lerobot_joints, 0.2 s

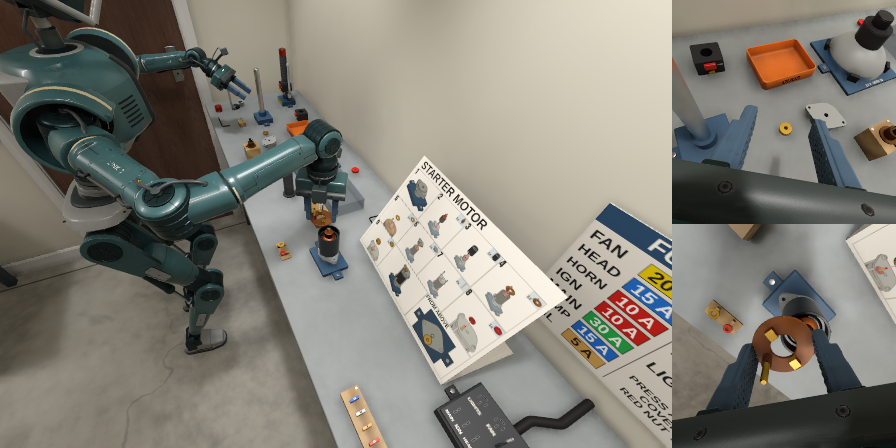R joints 78 60 -69 77 -98 100 -47, 507 -430 158, -1 0 -100, 88 -47 -1, 51. L joints -22 69 22 123 -100 44 -10, 455 334 163, 71 -41 -57, -50 -86 0, 49. Torso joints 411. Base. Camera 330 -933 673, 28 64 -71, 93 -37 3
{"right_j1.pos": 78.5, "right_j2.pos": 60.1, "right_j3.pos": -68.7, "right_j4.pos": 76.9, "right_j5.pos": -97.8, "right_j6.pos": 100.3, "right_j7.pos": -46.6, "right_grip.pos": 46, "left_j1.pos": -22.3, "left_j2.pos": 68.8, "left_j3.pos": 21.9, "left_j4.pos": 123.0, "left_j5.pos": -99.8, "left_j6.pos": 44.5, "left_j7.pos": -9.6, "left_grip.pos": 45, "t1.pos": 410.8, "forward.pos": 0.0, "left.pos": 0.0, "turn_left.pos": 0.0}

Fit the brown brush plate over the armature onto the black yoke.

{"right_j1.pos": 79.1, "right_j2.pos": 59.3, "right_j3.pos": -69.1, "right_j4.pos": 71.9, "right_j5.pos": -98.8, "right_j6.pos": 99.7, "right_j7.pos": -59.8, "right_grip.pos": 42, "left_j1.pos": -22.3, "left_j2.pos": 68.8, "left_j3.pos": 21.9, "left_j4.pos": 123.0, "left_j5.pos": -99.8, "left_j6.pos": 44.5, "left_j7.pos": -9.7, "left_grip.pos": 45, "t1.pos": 410.8, "forward.pos": 0.1, "left.pos": -0.1, "turn_left.pos": 0.0}
